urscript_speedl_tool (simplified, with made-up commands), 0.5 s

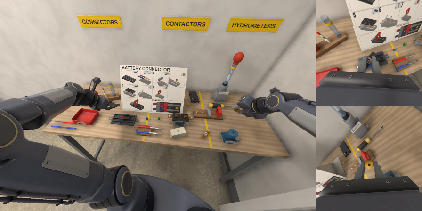R 421 457 411, -2 81 59, 77 39 -51, 26. L -256 460 455, 32 78 54, 86 0 -51, 14. Base. Head 21 46. Camera 608, 0 72 69, 100 0 0

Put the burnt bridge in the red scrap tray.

right: speedl(in_tool([0.000, -0.001, 0.000, 0.00, 0.00, 0.00]), a=5)
right: rq_move(219)
left: speedl(in_tool([-0.116, -0.236, -0.045, 0.26, -0.01, -0.32]), a=5)
left: rq_move(255)
set_base([0.000, 0.000, 0.000])
set_head([0.00, 0.00])
